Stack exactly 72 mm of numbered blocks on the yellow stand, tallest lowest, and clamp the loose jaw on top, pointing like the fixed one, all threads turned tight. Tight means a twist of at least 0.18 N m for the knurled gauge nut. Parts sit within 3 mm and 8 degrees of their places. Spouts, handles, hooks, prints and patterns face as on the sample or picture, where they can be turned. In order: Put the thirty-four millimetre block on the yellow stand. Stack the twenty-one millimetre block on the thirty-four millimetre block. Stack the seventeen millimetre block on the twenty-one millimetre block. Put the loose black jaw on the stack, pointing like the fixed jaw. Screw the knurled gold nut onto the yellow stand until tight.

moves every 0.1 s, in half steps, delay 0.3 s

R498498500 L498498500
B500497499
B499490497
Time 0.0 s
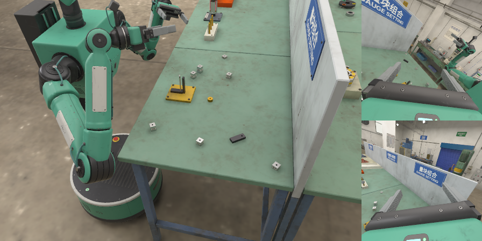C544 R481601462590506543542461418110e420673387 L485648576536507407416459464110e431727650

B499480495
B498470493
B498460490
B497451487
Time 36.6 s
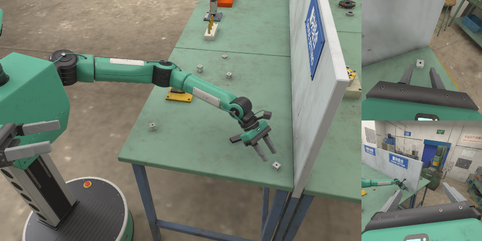C544 R427601352596506526526461412110e353673288 L570719422549567444425500434044e468676508

L521526480
L512518485
L505508493
hold
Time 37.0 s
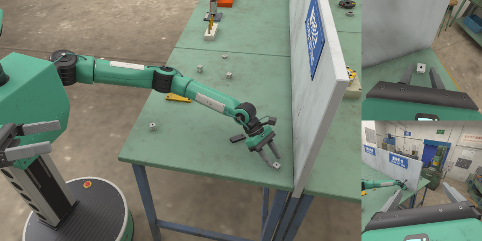C544 R427601351596506526526461412110e353673288 L576724417550567445426499433044e469677496

hold
L497496503501498498460
L497498503500500500460
L497498501500500500464
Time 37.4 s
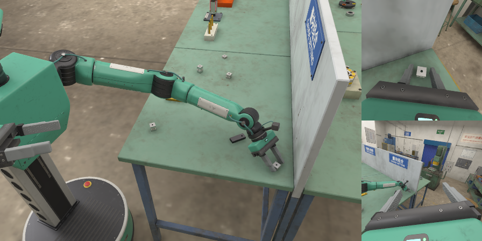C544 R427601352596506526526461412110e353673288 L577726416550567445426499433044e469678493

L496498500
hold
hold
hold
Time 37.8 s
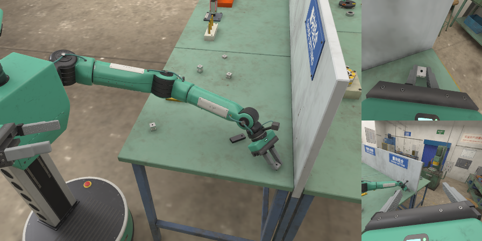C544 R427601352596506526526461412110e353673288 L577726416550567445426500432023e469678493

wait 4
L494478504
L490458509500498500500
L476440529500496500500
L457442550500494500500
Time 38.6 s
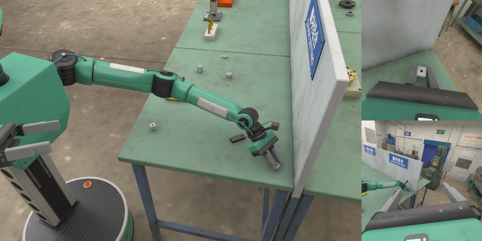C544 R427601351596506526526461412110e353673288 L577726416550567445426500432023e469678494

L441450574500492500500
L432462583500490500500
L427470590500488500500
L425470589499488502500
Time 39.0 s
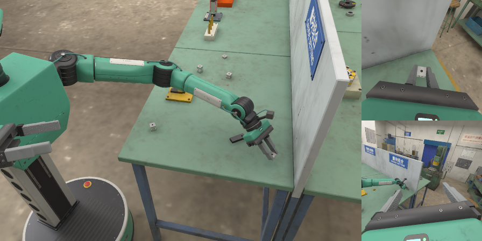C544 R427601352596506526526461412110e353673288 L570715425553567448429500429023e468673513

L428470588499490502500
L428470588500490500500
L428470588500490500500
L428470586500488500500e445470586
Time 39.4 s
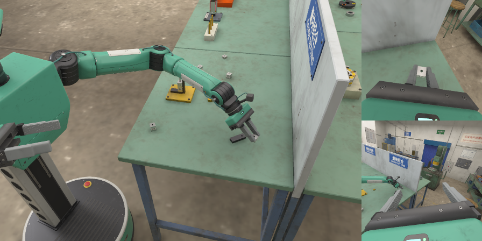C544 R427601352596506526526461412110e353673288 L555709443557567452436500423023e460669538

L428470588500488500500
L428470588500488500500
L427470590500490500500
L430470587499490502500
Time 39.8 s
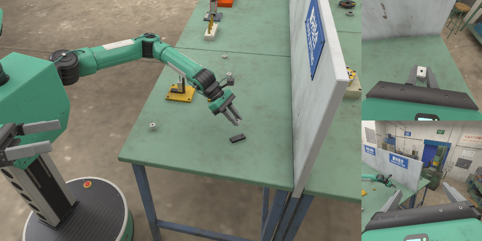C544 R427601352596506526526461412110e353673288 L540703461561567457442500418023e448663557

L430470587499488502500
L428470586500488500500
L428470588500488500500
L427470590502490501500
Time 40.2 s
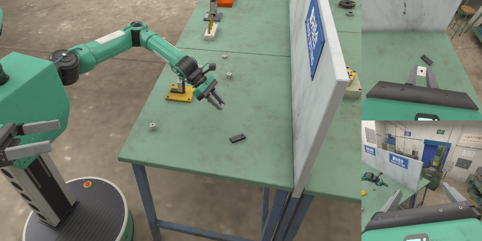C544 R427601352596506526526461412110e353673288 L528698477563567461448500415023e436658569

L428472588502490501500
L428470588500488500500e396460541
L428470586500488500500e393462534
L428470586500490500500e389464526
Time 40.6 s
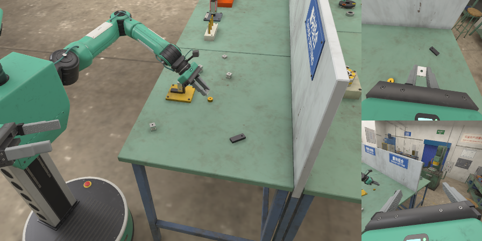C544 R427601352596506526526461412110e353673288 L511691498567567467456500410023e412647584

L428472586500490500500e383458519
L428474586500488500500e385460509
L428488586500488500500e383460502
L431502585500488500500e388468495
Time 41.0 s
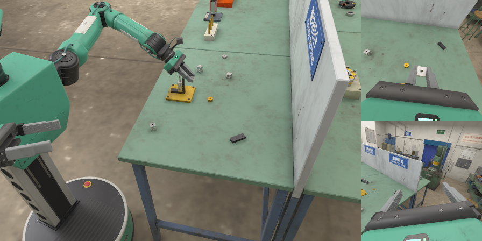C544 R427600352596506526526461412110e353673288 L497686516569567473464500407023e388639591

L440516571500490500500e409478493
L453522555500492500500
L469522535
L481516523502496501500
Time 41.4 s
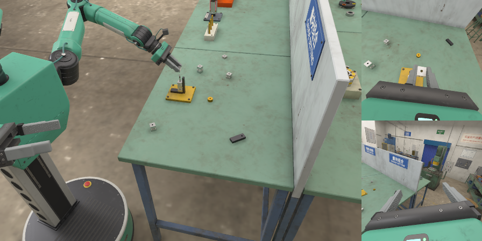C544 R427600352596506526526461412110e353673288 L483686533572566479472500404023e364632590

L488510515
L490506509
hold
hold
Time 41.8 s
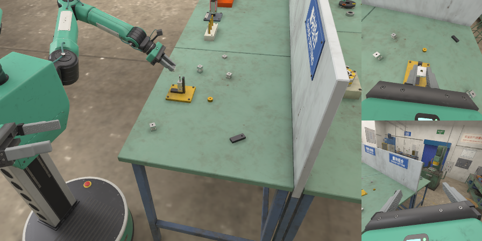C544 R427601352596506526526461412110e353673288 L479689538572567481474500403023e358630589

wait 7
L498496499
hold
L498498499
L498498499
hold
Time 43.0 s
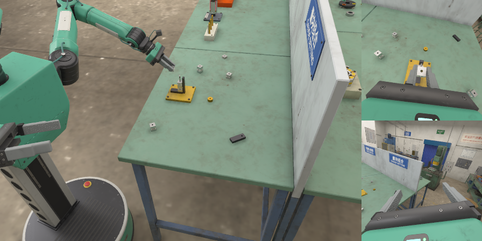C544 R427601352596506526526461412110e353673288 L478690539572567481474500403023e357630589

L501498498
L515500495
L529504492
L537508488
L535512488
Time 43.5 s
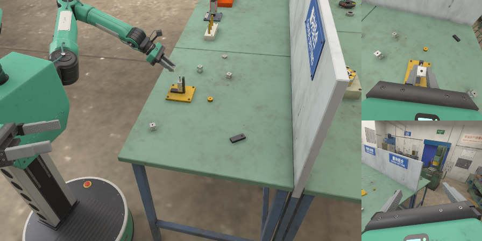C544 R427601352596506526526461412110e353673288 L479690539572567481474500403023e359631589

L522514493
L508514497
L498512499
L496512499
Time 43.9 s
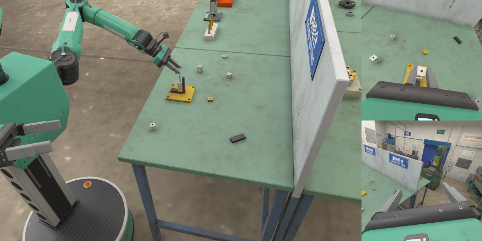C544 R427601352596507526526461412110e353673288 L487693537572567481474500403023e368634591

L496516499
L497520501
L497530501
L498536499
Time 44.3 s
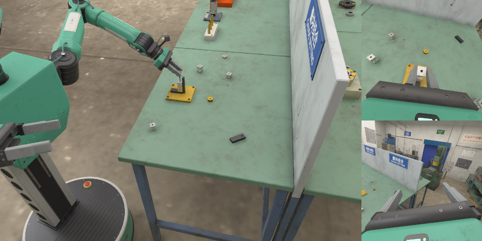C544 R427601352596506526526461412110e353673288 L487697537572567481474500403023e369635591

L498532499
L498524499
L496512499
hold
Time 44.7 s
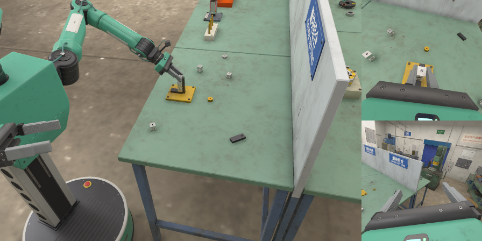C544 R427601352596506526526461412110e353673288 L487704537572567481474500403023e371637591

hold
hold
L498498499499500502521
hold
L498498499500500500500
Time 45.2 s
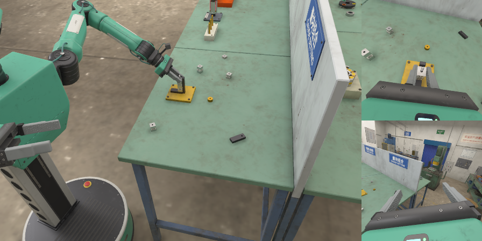C544 R427601352596506526526461412110e353673288 L487705537572567481474500403023e371638592

hold
L498494499
L498480499
L501462496500498500500
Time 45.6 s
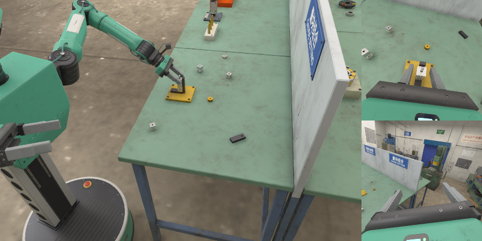C544 R427601352596506526526461412110e353673288 L487706537571567481474500403044e371638592

L509444482500494500500
L523440464500490500500
L540462440500484500500
L553494424500482500500
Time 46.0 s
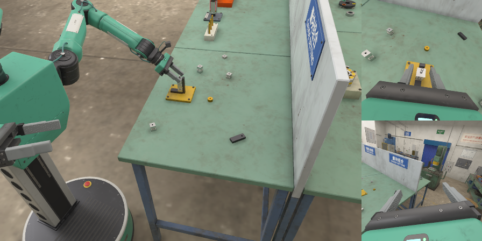C544 R427601352596506526526461412110e353673288 L487701536572567482475500403044e371637591

L558518415501480498500
L558524415501480498500
L556526416501480498500
L553526418498482499500
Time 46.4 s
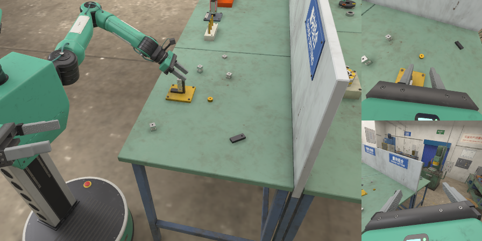C544 R427601352596506526526461412110e353673288 L496696523573568490486500401044e392644590

L554528416498482499500
L556528416500480500500
L556526416500480500500
L555526414500482500500
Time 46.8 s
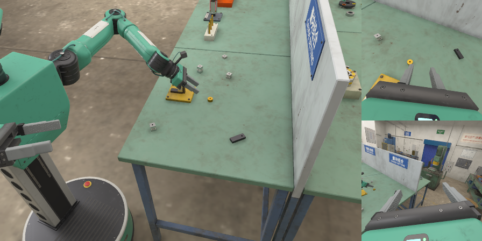C544 R427601352596506526526461412110e353673288 L509702506574567500500499400044e420651581

L555526414501482498500e602532408
L553526418501482498500e594526401
L556526416500482500500
L554526416500482500500
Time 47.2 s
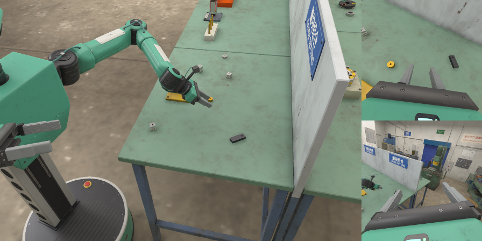C544 R427601352596507526526461412110e353673288 L521708488573567510514500401044e443659564

L553526418500482500500
L549526422500482500500
L542520437500484500500
L533516448501488498500e531512424
